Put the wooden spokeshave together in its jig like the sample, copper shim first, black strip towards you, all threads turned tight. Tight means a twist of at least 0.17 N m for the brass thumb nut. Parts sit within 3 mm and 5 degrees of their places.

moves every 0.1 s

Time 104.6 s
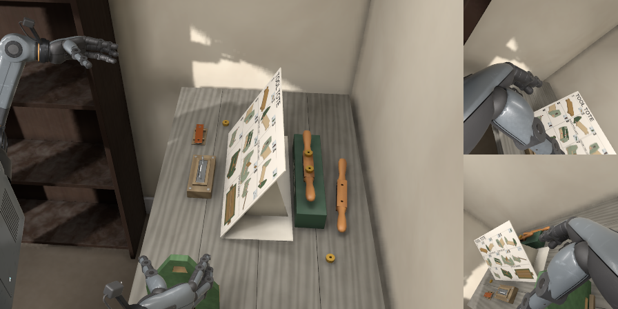C544 R474700386491527596599516504096t517487622i529606624m506607625r482607621e401751313 L411683541589518459462483409096t517513622i529394624m506393625r482393621e322743501

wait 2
Rr501490501
Rr504458495
Rr505437468
Rr504449449
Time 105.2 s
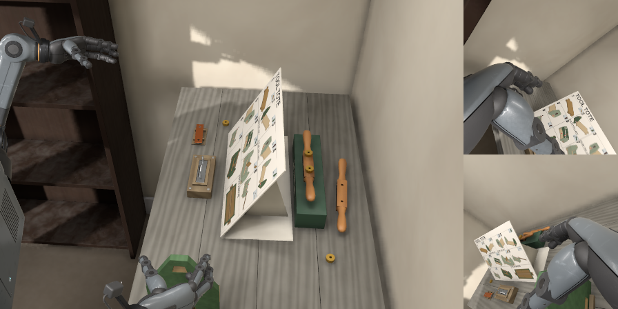C544 R474700386491527596599516504096t517487622i529606624m506607625r486563614e401751313 L411683541589518459462483409096t517513622i529394624m506393625r482393621e322743501

Rr501477455
Rr500497477
Rr500500492
hold
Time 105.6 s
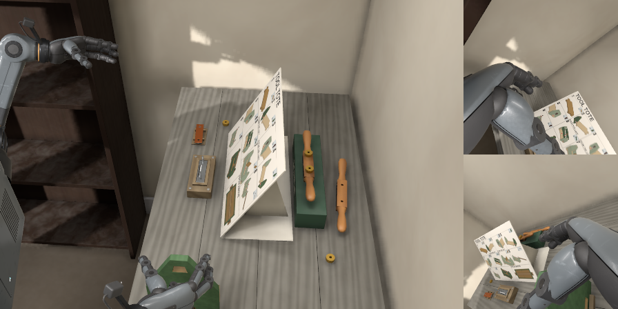C544 R474700386491527596599516504096t517487622i529606624m506607625r487540568e401751313 L411683541589518459462483409096t517513622i529394624m506393625r482393621e322743501

Lm500502500
Lm500519499r501511502
Lm500544486r504542495
Li500501500m500555464r505563468
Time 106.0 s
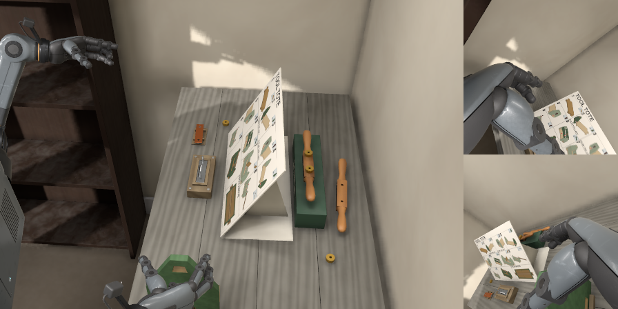C544 R474700386491527596599516504096t517487622i529606624m506607625r487540567e401751313 L411683541589518459462483409085t517513622i529394624m506427617r485423620e322743501

Lm500541458r504551450
Lm500518469r501523457
hold
Lm500501494r500501493
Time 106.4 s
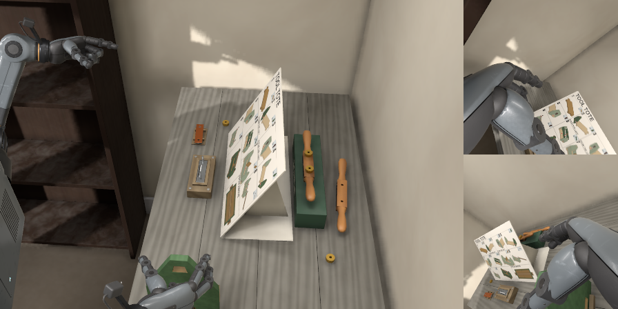C544 R474700386491527596599516504096t517487622i529606624m506607625r487540567e401751313 L411683541589518459462483409071t517513622i529395624m506456579r487460571e322743501

Lm500500496r500500495
L501499499m500500497r500499496
L503497498498501498500
L507492495495502495500e502500502
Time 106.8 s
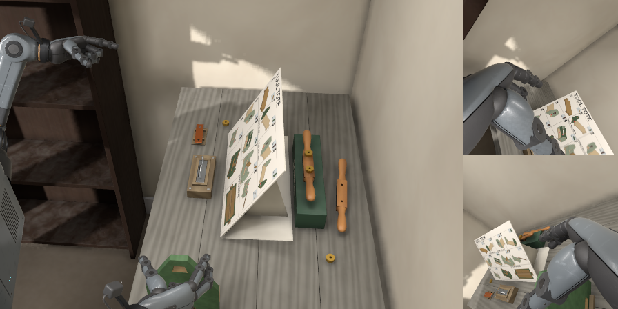C544 R474700386491527596599516504096t517487622i529606624m506607625r487540567e401751313 L412682540589515458460481410071t517513622i529395624m506456575r487460567e323743501

L512487492491503492500e502499503
L516482488487504489500e504499504
L519477485482506486500e506500505
L520473483477508484500e508500507
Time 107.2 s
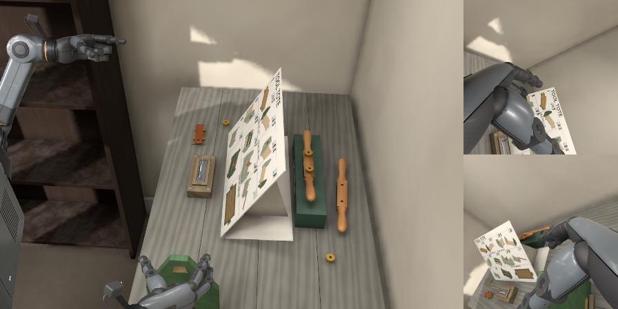C544 R474700386491527596599516504096t517487622i529606624m506607625r487540567e401751313 L419673535586489451450470419071t517513622i529395624m506456575r487460567e324743503

L521469482472510482500e509499508
L520467481468512482500e510499508
L520466482462514482500e511498509
L519467485457517483500e511498509
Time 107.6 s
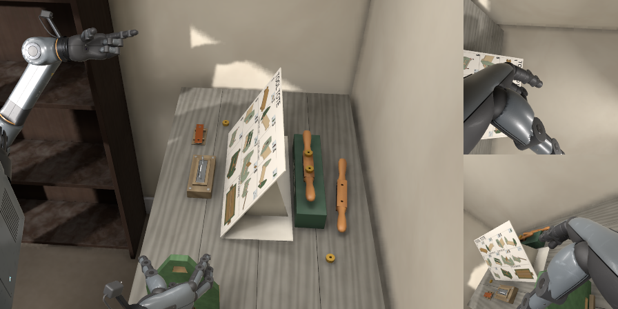C544 R474700386491527596599516504096t517487622i529606624m506607625r487540567e401751313 L428657527568443454427453451071t517513622i529395624m506456575r487460567e328742507

L519470490451520484500e513498510
L520475495447522486500e513497510
L522482500443523489500e513497510
L525490504440525492500e514496510
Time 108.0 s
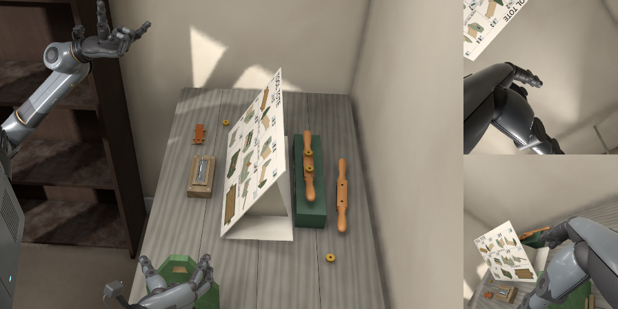C544 R474700386492527596599516504096t517487622i529606624m506607625r487540567e401751313 L436646527544410498412457517071t517513622i529395624m506456575r487460567e334740512

L530500507438526495500
L535512509436527498500
L539523509435526500500
L541534506436523502500
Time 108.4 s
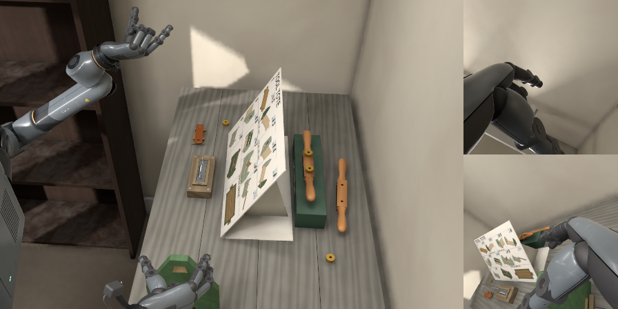C544 R474700386492527596599516504096t517487622i529606624m506607625r487540567e401751313 L452653533551436558429506570071t517513622i529395624m506456575r487460567e340738516

L542545501436520505500e511492508
L541553497438517507500e509490509
L537559493440513508500e509491509
L532564489442509509500e509492508
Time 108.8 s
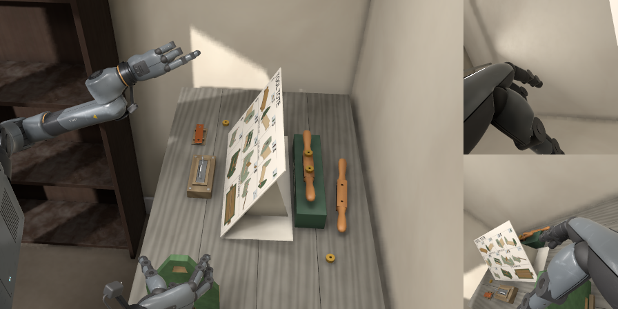C544 R474700386492527596599516504096t517487622i529606624m506607625r487540567e401751313 L469679532570505571441562553071t517513622i529395624m506456575r487460567e346735519

L526565486447505510500e507491508
L520564484452501511500e507491507
L513562483456497511500e507491507
L507557483462495511500e506492506
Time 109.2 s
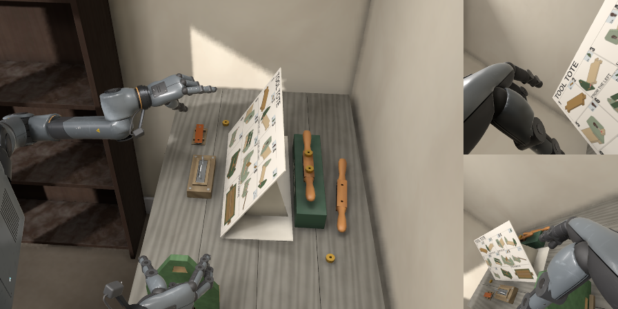C544 R474700386492527596599516504096t517487622i529606624m506607625r487540567e401751313 L477708524565559548432573503071t517513622i529395624m506456575r487460567e349732522

L503552485468493511500e505493505
L500544487473493510500e505494504
L497537488478493509500e504495504
L496530490484494507500e503496503
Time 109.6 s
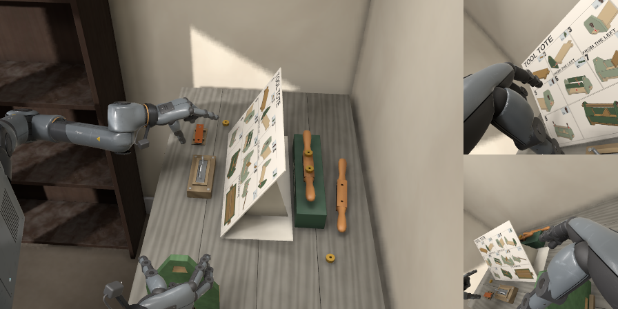C544 R474700386491527596599516504096t517487622i529606624m506607625r487540567e401751313 L477727518552581527424558470071t517513622i529395624m506456575r487460567e351730524

L496521493489495506500e502496502
L497512497493496504500e501497502
L499506499
hold
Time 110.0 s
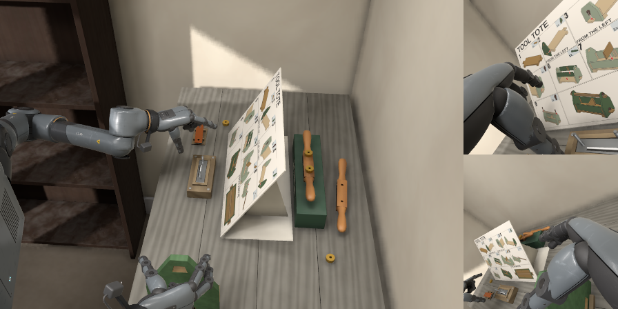C544 R474700386491527596599516504096t517487622i529606624m506607625r487540567e401751313 L476732516547585522423552462071t517513622i529395624m506456575r487460567e351729524

hold
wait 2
R500497500 L500496500
R500493500e500493500 L500492500e500493500
R500488500e499487500 L500488500e499487500
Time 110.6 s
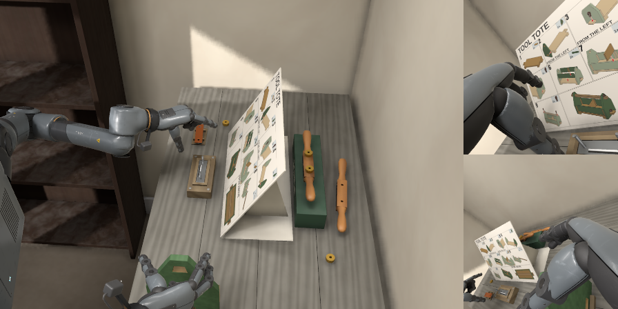C544 R474698386491527596599516504096t517487622i529606624m506607625r487540567e401750313 L476731516547585523423552463071t517513622i529395624m506456575r487460567e352728524

R499484500e498483501 L499484500e499482500
R499480500e500480500 L499480500e500480500
R500476500e502477499 L500476500e501478500
R500473500e504476499 L500474500e502477501
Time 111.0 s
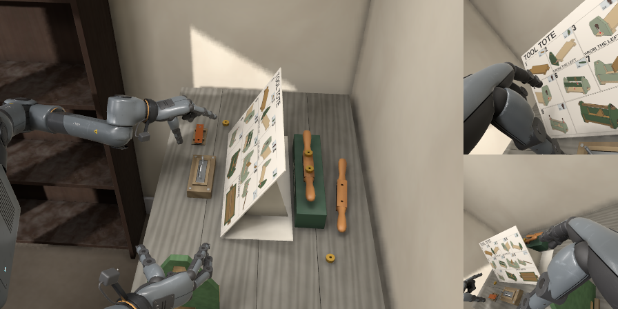C544 R474690386491527596599516504096t517487622i529606624m506607625r487540567e401741313 L476722516547585523423552462071t517513622i529395624m506456575r487460567e352720525

R500475500e503477499 L500475500e501477501
R500478500e501478500 L500477500e501478500
R500479500e499479500 L500479500e500479500
R500479500e499479500 L500479500e500479500
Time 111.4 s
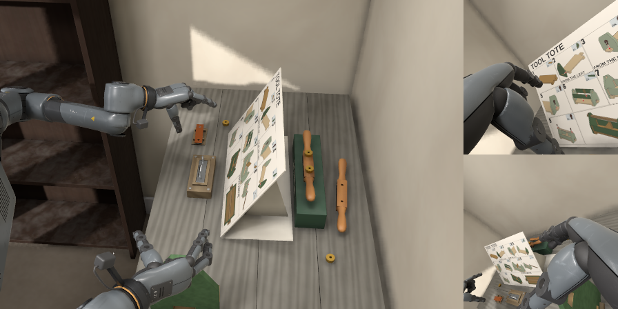C544 R474679386491527596599516504096t517487622i529606624m506607625r487540567e402732312 L476712516547585523423552462071t517513622i529395624m506456575r487460567e352710525

R500478500e500479500 L500479500e500479500
R500479500e499479500 L500480500e500479500
R500479499e499479500 L500479500e500479500
R500478500e500479500 L499478500e500479500
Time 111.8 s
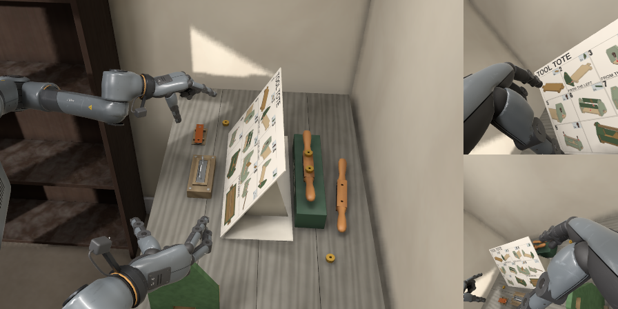C544 R474670386491527596599516504096t517487622i529606624m506607625r487540567e402723312 L476703516547585523423552462071t517513622i529395624m506456575r487460567e352701525

R500479500e500479500 L499478500e500479500
R500479500e500479500 L500479500e500479500
R500480500e499480500 L500480500e500479500
R500479500e500480500 L500480500e500479500
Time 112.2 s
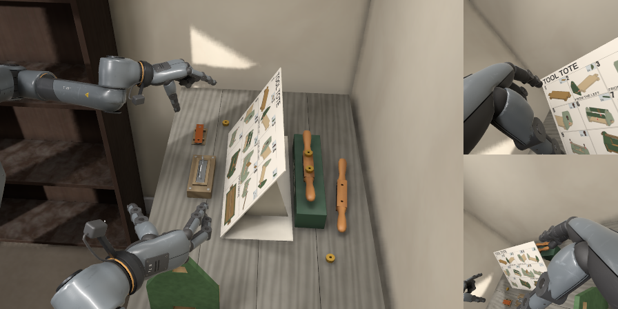C544 R474661386491527596599516504096t517487622i529606624m506607625r487540567e402713312 L476694516547585523423552462071t517513622i529395624m506456575r487460567e352692525

R500481500e499480501 L500481500e500480500
R500479500e500479500 L500478500e500479500
R499479500e500479500 L500478500e500479500
R499479500e499479500 L500479500e500479500
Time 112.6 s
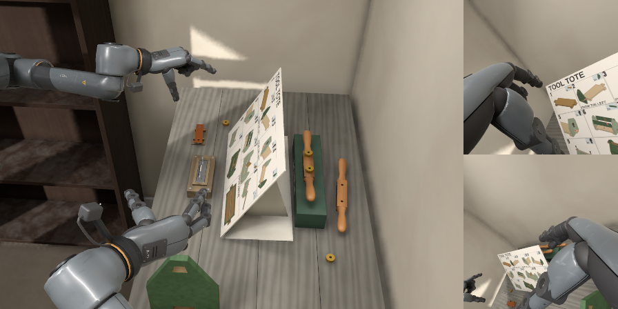C544 R474652386491527596599516504096t517487622i529606624m506607625r487540567e402705312 L476685516547585523423552462071t517513622i529395624m506456575r487460567e352683525

R500479500e500479500 L500479500e500479500
R500479500e500479500 L500480500e500479500
R500479500e500479500 L500479500e500479500
R500480500e499480500 L500480500e500480500
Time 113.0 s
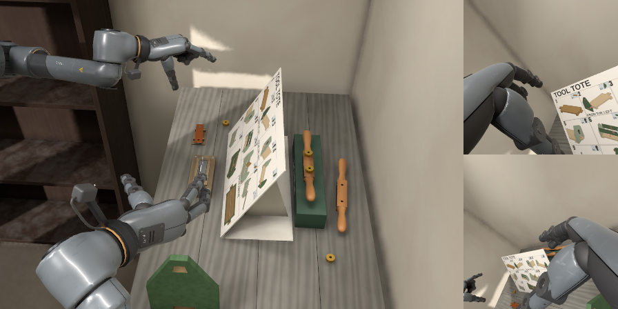C544 R474643386491527596599516504096t517487622i529606624m506607625r487540567e402696312 L476676516547585523423552462071t517513622i529395624m506456575r487460567e352674525

R500481500e498481501 L500481500e499480499
R500486500e494482502 L500485500e498481498
R500490500e495488501 L500490500e498487499
hold
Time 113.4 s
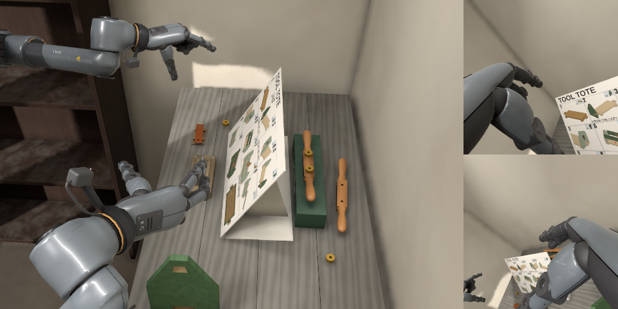C544 R474637386491527596599516504096t517487622i529606624m506607625r487540567e400688313 L476669516547585523423552462071t517513622i529395624m506456575r487460567e351666524

L500499499
hold
hold
hold
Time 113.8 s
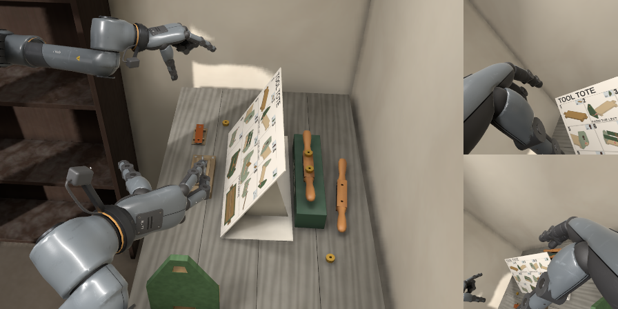C544 R474637386491527596599516504096t517487622i529606624m506607625r487540567e401688313 L476669516547585523423552462071t517513622i529395624m506456575r487460567e352666524

hold
B505500502
B517500506
B532500511
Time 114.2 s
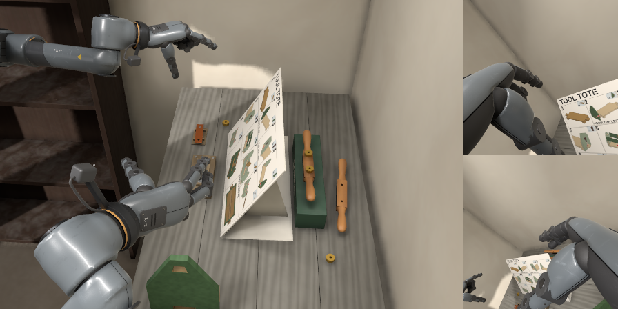C544 R476636388491527596599515505096t517487622i529606624m506607625r487540567e404688314 L477668518547585523424553462071t517513622i529395624m506456575r487460567e354666525

L506503502 B545501516
B554501520
B559501521
B558501519
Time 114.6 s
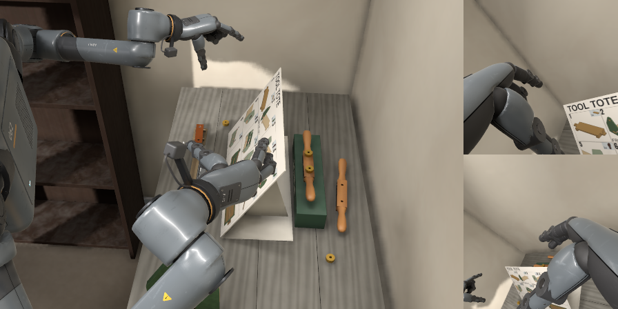C544 R503637401485527595598516511096t517487622i529606624m506607625r487540567e430688321 L496670530545585526426552458071t517513622i529395624m506456575r487460567e368666529

L497498500 B553501519
L497498499 B544501516
B532501511
B516500504
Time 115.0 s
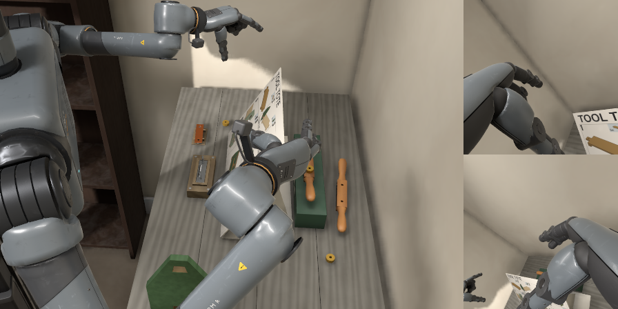C544 R520637411481527594597516515096t517487622i529606623m506607625r487540567e453688329 L507670541544586527428552454071t517513622i529395624m506456575r487460567e381666534

B504500504
B500500514
B500500531
L499500501 B501500547
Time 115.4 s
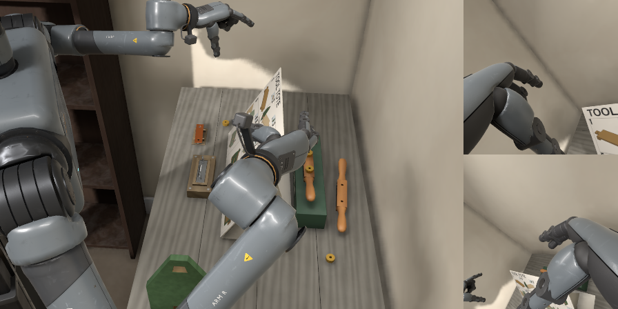C544 R518636416476527593597515521096t517487622i529606623m506607625r487540567e457688332 L498668545543585530431552451071t517513622i529395624m506456575r487460567e378666534

R503501505 L502503504 B502500559
L501502504 B503500567
B503500573
L497498499 B502500574
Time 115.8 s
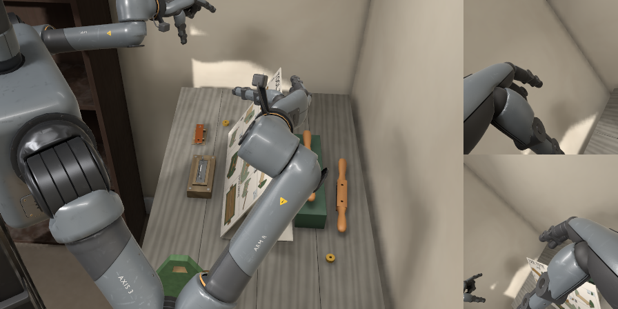C544 R517637443458527586591516539096t517487622i529606623m506607625r487540567e473688346 L472669565536585538442552437071t517513622i529395624m506456575r487460567e356666529

R498499499 B502500573
B502500568
B502500561
B501500549
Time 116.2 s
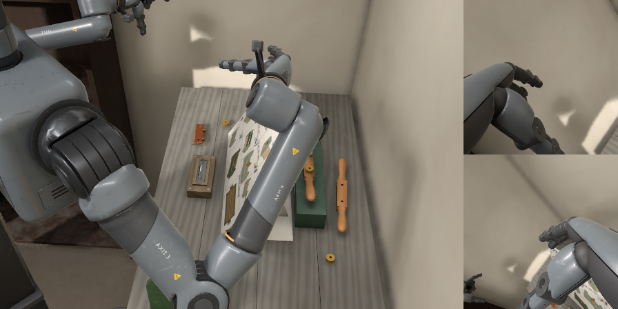C544 R509637466442527576581516556096t517487622i529606623m506607625r487540567e486688363 L441669577528585544455552427071t517513622i529395624m506456575r487460567e334666518

R501500499 B501500535
R500499497 L501499498 B501500520
hold
R502500498 L503500499
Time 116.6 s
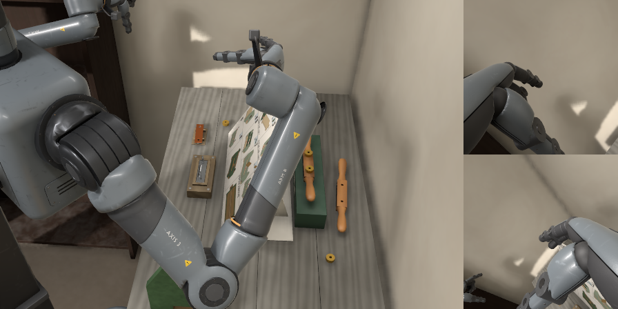C544 R507636472438527573578516561096t517487622i529606623m506607625r487540567e490688370 L433669579525585546459552425071t517513622i529395624m506456575r487460567e327666514

L502500500
hold
R499500500
hold
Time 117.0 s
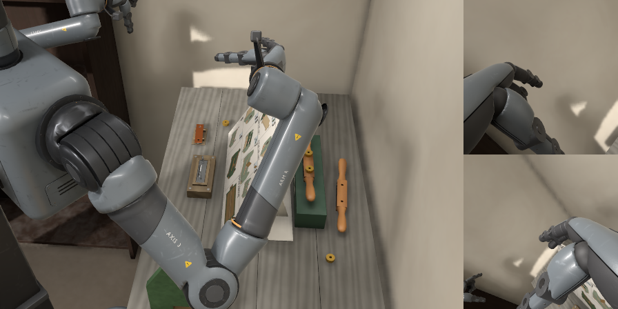C544 R507637472438527573578516560096t517487622i529606623m506607625r487540567e490688370 L434669579525585546459552425071t517513622i529395624m506456575r487460567e328666514

hold
hold
hold
R500499500500500501500
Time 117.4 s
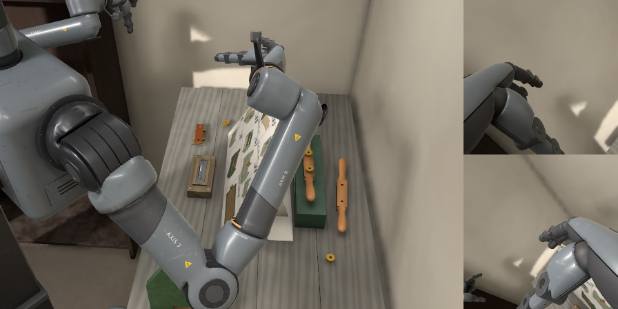C544 R507637472438527573578516560096t517487622i529606623m506607625r487540567e490688369 L434669579525585546459552425071t517513622i529395624m506456575r487460567e328666514

R498495501502500504500e500499499
R496490502504500509500e501498497
R494485502507499514500e501498495
R494479501509499520500e502497494
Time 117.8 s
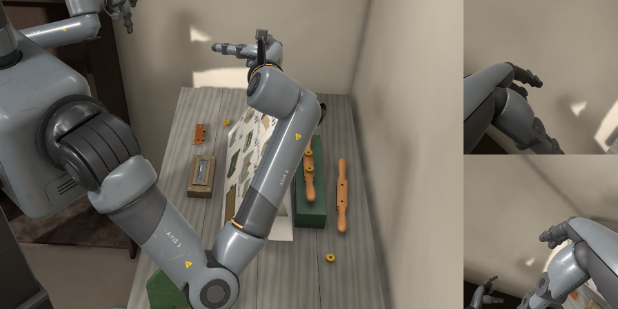C544 R505631472434511574575523562096t517487622i529606623m506607625r487540567e490687368 L434669579525585545459552425071t517513622i529395624m506456575r487460567e328666514

R496473501510499526500e502496493
R498469500511498533500e502495493
R501467498512497539500e502495491
R507465496512497545500e502494489
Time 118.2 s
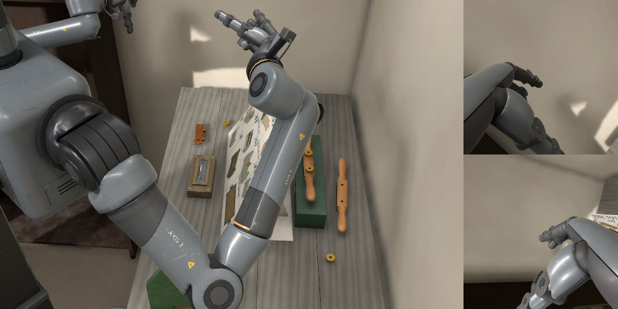C544 R505616472438465570554546570096t517487622i529606623m506607625r487540567e492685365 L434669579525585545459552425071t517513622i529395624m506456575r487460567e328666514

R515466495512496551500e503493489
R525470494511495556500e503492489
R535476494511494561500e503491488
R543485495510493565500e502490488
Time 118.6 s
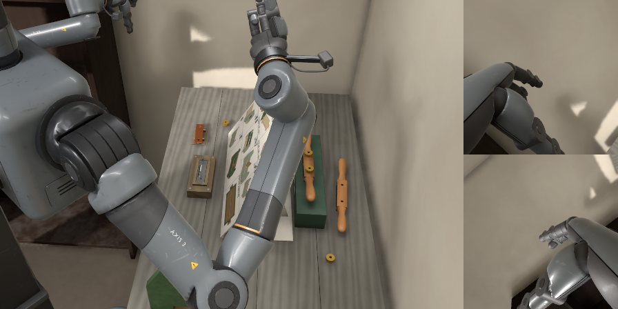C544 R518602469485420558500558581096t517487622i529606623m506607625r487540567e493681360 L434669579525585546459552425071t517513622i529395624m506456575r487460567e328666514

R551498497509492568500e502490488
R556512498509493571500e502490488
R558526499508494572500
R556540500508496572500
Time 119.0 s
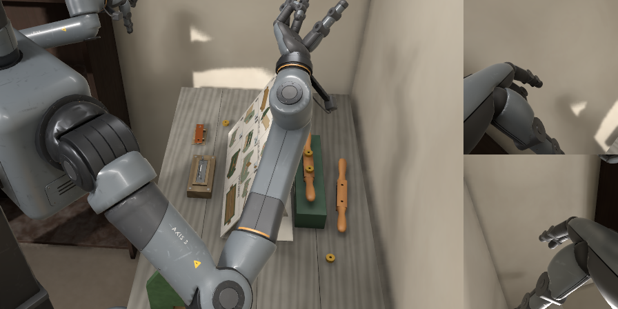C544 R545609468561439550447516583096t517487622i529606623m506607625r487540567e495676355 L434669579525585546459552425071t517513622i529395624m506456575r487460567e328666514

R552552499509499571500
R545561498509502568500
R536566496508505564500
R527569494507508560500e503487490
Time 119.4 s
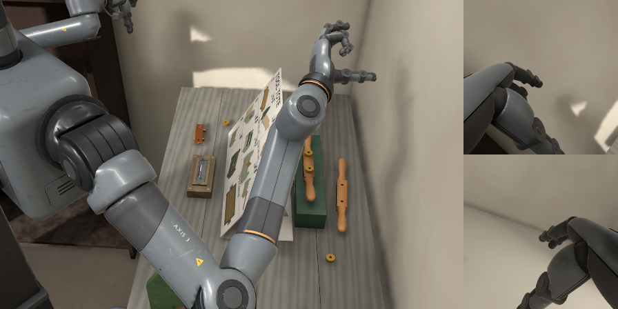C544 R564638467589513544465457583096t517487622i529606623m506607625r487540567e495672351 L434669579525585546459552425071t517513622i529395624m506456575r487460567e328666514

R518568492506510556500e503487490
R511564489505512550500e503488492
R506558488504512543500e502490493
R502550488503513536500e502491494
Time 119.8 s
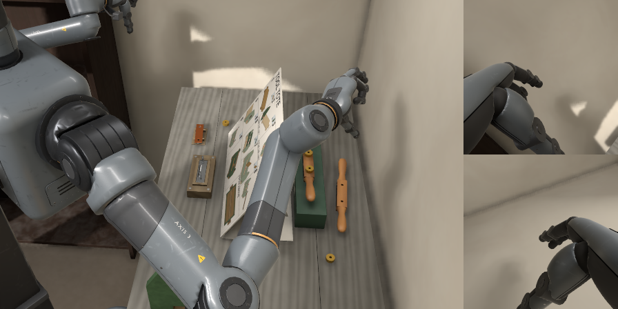C544 R568666463566567534516443580096t517487622i529606623m506607625r487540567e496667348 L434669579525585546459552425071t517513622i529395624m506456575r487460567e328666514

R499541489502512529500e502492496
R498532490501510523500e502493496
R497523492500507516500e501496497
R498513495500504509500e501498499
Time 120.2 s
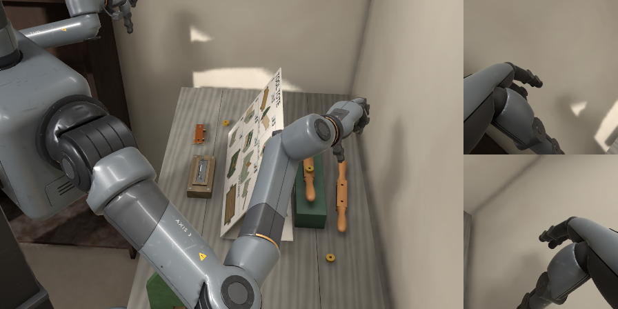C544 R567680458547584527543451576096t517487622i529606623m506607625r487540567e497665346 L434669579525585546459552425071t517513622i529395624m506456575r487460567e328666514

hold
R500500500
R500499500500500500500
hold
L500501500t500498501i499506502
R500500500 L503507498498505504500t500493502i499513502
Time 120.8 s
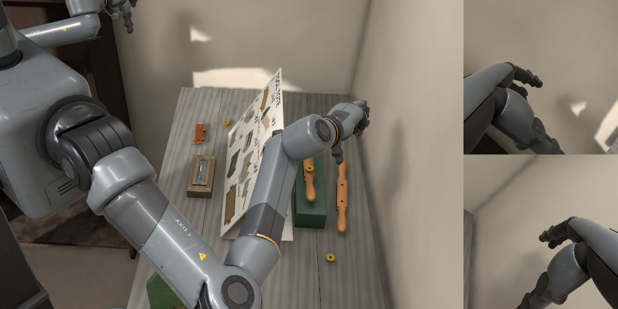C544 R567680458546584527545451575096t517487622i529606623m506607625r487540567e497665346 L434669579525585546459552425070t517512622i529396624m506456575r487460567e328667514

L507515495497511509500t500489502i499515499
L512524492498517511500t500489501i499511497
L517530489499520510500t500489498i500509490
L524525490504520506500t500490493i499511485
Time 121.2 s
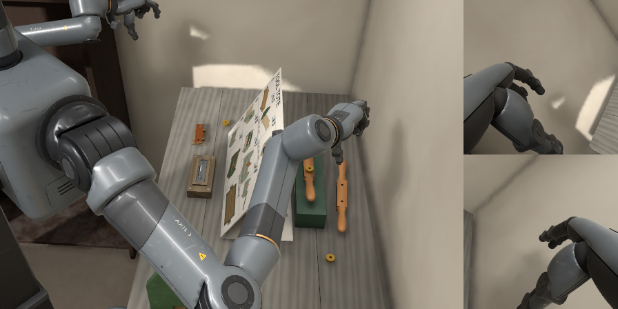C544 R567680458546584527544451575096t517487622i529606623m506607625r487540567e497665346 L439679576522590538437543436047t517499624i527414621m506456575r487460567e327661517

L531517493508520501500t500489487i499511488
R500500500 L536516496508519499500t500489486i499510494
L536521498506516500500t500490490i500503498
L530534496505514502500t500494497
